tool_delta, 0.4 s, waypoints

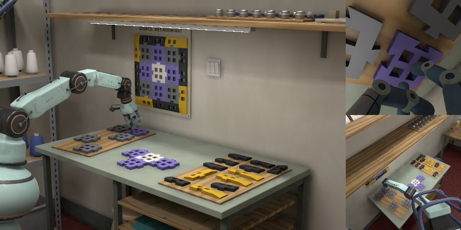R -217 691 2677, 19 95 25, 58 -31 76, 31, tips 0 28 102, 18 10 147, -19 11 147. Base. Camera 749, 0 23 97, 100 0 0

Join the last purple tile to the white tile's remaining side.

R497488532t500500500i500500500m499500500 B500500500
